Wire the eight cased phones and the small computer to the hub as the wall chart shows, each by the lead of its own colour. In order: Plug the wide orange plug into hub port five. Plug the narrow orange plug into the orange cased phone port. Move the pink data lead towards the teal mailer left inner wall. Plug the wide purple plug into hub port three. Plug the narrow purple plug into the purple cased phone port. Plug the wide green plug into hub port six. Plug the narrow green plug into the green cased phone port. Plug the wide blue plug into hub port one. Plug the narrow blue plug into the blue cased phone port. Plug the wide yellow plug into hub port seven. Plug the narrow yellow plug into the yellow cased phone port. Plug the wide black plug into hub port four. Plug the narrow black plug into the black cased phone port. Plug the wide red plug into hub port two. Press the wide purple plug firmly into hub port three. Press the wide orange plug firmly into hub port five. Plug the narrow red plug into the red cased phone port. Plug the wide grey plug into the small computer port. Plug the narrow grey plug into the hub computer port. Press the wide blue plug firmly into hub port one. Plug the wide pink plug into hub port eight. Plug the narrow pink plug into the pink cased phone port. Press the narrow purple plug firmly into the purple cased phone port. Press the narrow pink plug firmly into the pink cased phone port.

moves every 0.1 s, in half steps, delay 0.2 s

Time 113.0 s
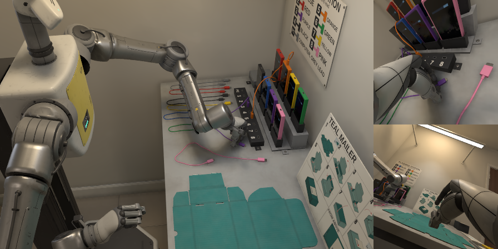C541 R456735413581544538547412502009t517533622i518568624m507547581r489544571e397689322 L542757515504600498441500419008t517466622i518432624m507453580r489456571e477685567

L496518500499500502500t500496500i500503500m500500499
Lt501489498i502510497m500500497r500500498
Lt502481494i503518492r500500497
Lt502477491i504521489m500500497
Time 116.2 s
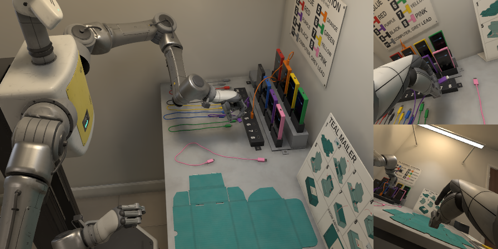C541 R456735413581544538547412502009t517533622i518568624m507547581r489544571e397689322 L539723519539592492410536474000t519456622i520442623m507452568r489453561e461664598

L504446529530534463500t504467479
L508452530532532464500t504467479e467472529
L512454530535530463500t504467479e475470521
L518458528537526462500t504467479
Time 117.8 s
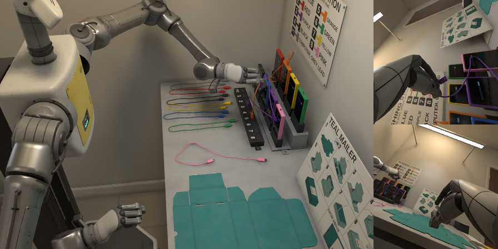C541 R456735414581544538547412502009t517533622i518568624m507547581r489544571e397689322 L565697540598517513481542589000t519456622i520443623m507451566r489452559e457650604

L531524505537506486500t504470482i506528479m500501501
L522518504527506489500t505467479i508530476
L512516503516504494500t505467479i507530476
L504514500507500499500t504471483i506526481m500499499r500499499
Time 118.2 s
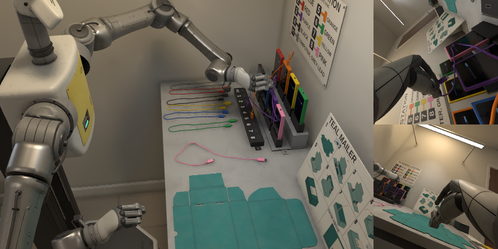C541 R456735414581544538547412502009t517533622i518568624m507547581r489544571e397689322 L576702542600497509491511599000t519456623i520443623m507451567r489453560e465651596

L497512501t503476487i505522485m500499498r500499498
Lt502481491i504518490
Lt502482491i503517490m500501500r500500499
Lt502482491r500500501
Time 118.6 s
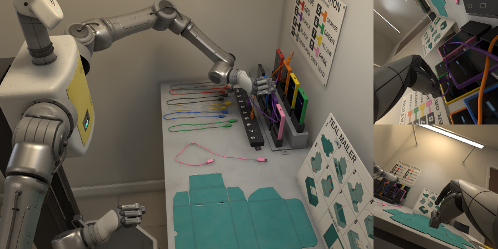C541 R456735414581544538547412502009t517533622i518568624m507547581r489544571e397689322 L577705542600495508492506600000t519456623i519443624m507451566r489453559e466652595

Lt502481491m500500502
Lt502481491
Lt502481490m500500501
L498496499t502481490i502518489
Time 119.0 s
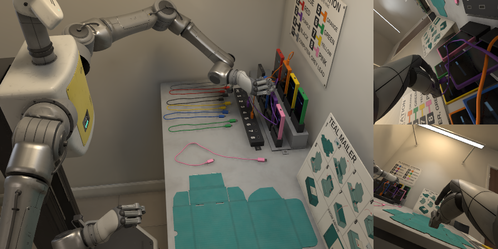C541 R456735414581544538547412502009t517533622i518568624m507547581r489544571e397689322 L577705542600495508492506599000t519456623i521443624m507451567r489453559e466652595

Lt502481490
Lt502481490
Lt502481490r500501501
Lt502481490
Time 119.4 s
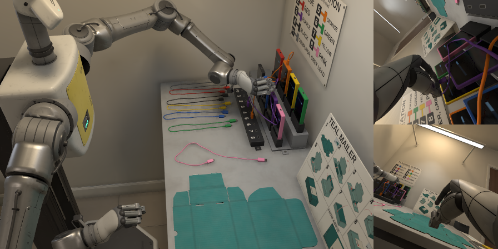C541 R456735414581544538547412502009t517533622i518568624m507547581r489544571e397689322 L577705542600495508492506599000t519456623i521443624m507451567r489453560e466652595

Lt502481490
Lt502481490
Lt502481490
Lt502481490
Lt502481490
Lt502481490
Lt502481490
Lt502481490
Lt502481490
Lt502481490
Lt502481490
L498500499498500495500t502481490
L496502498494500484500t502481490
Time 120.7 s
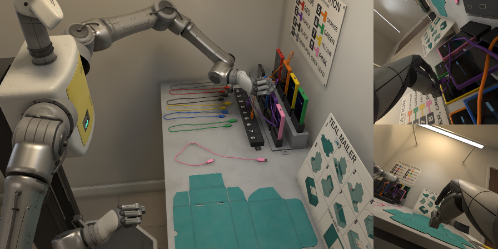C541 R456735414581544538547412502009t517533622i518568624m507547581r489544571e397689322 L577705542600495508492506599000t518456623i521443624m507451567r489454560e466652595

L496506498491498476500t502481490
L496506498489496473500t503479489i503519488
L497506501491498476500t503476487i504522485
L497508501t504472484i505525482
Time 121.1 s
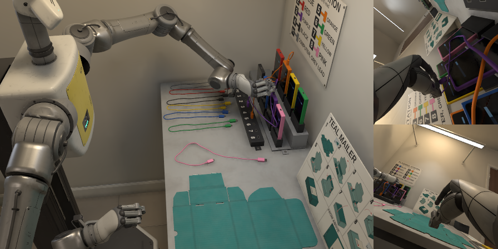C541 R456735414581545538547412502009t517533622i518568624m507547581r489544571e397689322 L577705542598482510492513599000t518456623i520443624m507451567r489454560e467661593

L498506499t504472484
L496504498500498500500t503477488i505521487m500500499r500499499
Lt503475487i505522485
Lt504472483i506525481m500499500
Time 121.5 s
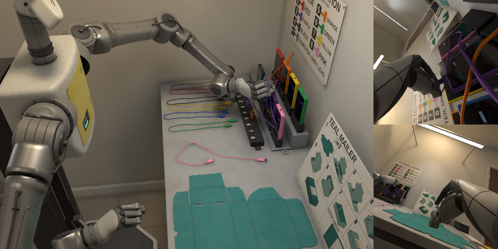C541 R455735414581544538547412502009t517533622i518568624m507547581r489544571e397689322 L577706542597476511493515599000t519456624i519443624m507451567r489454560e467664592

Lt505468480i507528477m500500501
L497500501t505464476i508532473r500501501
L497496501t506462474i509533471
L498494504t506463474
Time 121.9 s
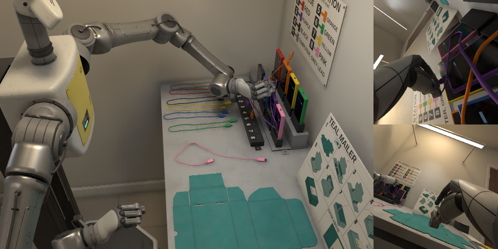C541 R455735414581544538547412502009t517533622i518568624m507547581r489544571e397689322 L577706542596476511492515598000t518456624i519444624m507451567r489453559e467665592

L500494504t505466478i508531475
L498498504t504471482i506527480m500499498r500499498
L496504503t503476487i505522485
L497506501t502480489i504519488
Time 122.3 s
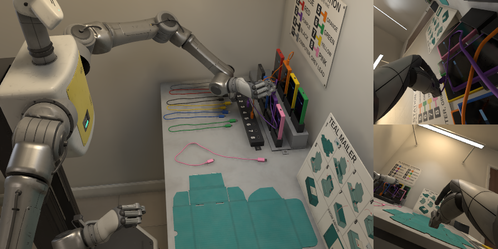C541 R456735414581544538547412502009t517533622i518568624m507547581r489544571e397689322 L577706542597477511492515599000t519455624i519443625m507451567r489454560e467664592

Lt503478488i505520486m500500501r500500501
Lt503475486i505523484
Lt504472483i506526481
Lt504469480i507529477
L497506501t505464475i508532472
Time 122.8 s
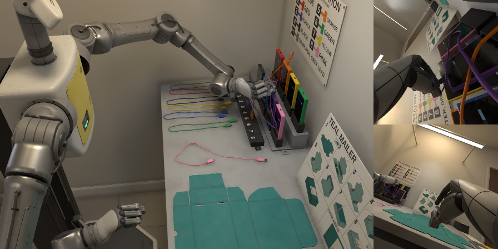C541 R455735413581544538547412502009t517533622i518568624m507547581r489544571e397689322 L577706542597476511492515599000t519455624i519443625m507451567r489453560e467665592

L497510501t506463474i509533470m500501501
L497512501t506463474
L496516500t506463474
L496520500t506463474
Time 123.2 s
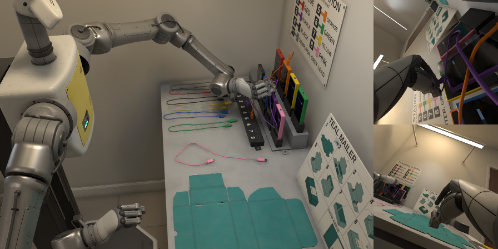C541 R455735413581544538547412502009t517533622i518568624m507547581r489544571e397689322 L577706543596476511492515598000t519454624i519443625m507451567r489453560e467665592

L496524498t506463474i509534470
L496524500t506463474
Lt506463473
Lt506463473
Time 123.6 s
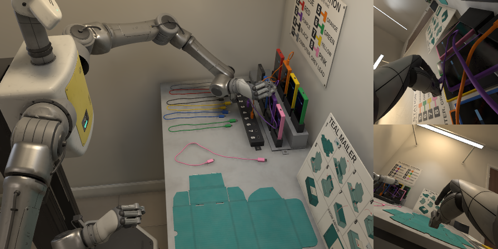C541 R455735413581544538547412502009t517533622i518568624m507547581r489544571e397689322 L578707542596475512492516598000t519454624i519443625m507452567r489453560e468666591

Lt506463473
Lt506463473
L492524498t506463473
Lt506463473i509535469
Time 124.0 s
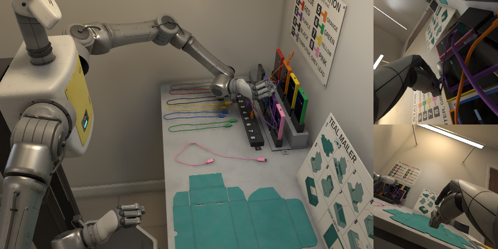C541 R455735413581544538547412502009t517533622i518568624m507547581r489544571e397689322 L578707543596475512492516598000t519454624i519443625m507452567r489453560e468666591

L492526498t506463473
L494528499t506463473
L493528501t506463473
L490530502t506464472
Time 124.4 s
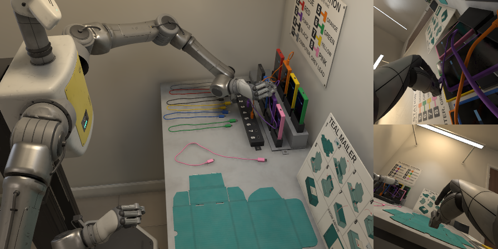C541 R455735413581544538547412502009t517533622i518568624m507547581r489544571e397689322 L578707542596475512492516598000t519453624i519443625m507452567r489453560e468666590

Lt506464472
L488532501t506464472
L487532499t506464472
L487532499t506464472
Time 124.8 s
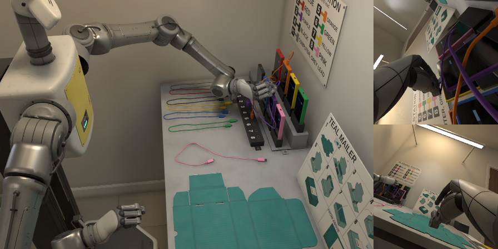C541 R455735413581544538547412502009t517533622i518568624m507547581r489544571e397689322 L578707543596475512492516598000t519453624i519443625m507452567r489453560e468667590

Lt506464472
Lt506464472
Lt506464472
Lt506464472
Lt506464472
L487534499t506464472
Lt506464472
L489536499t506464472
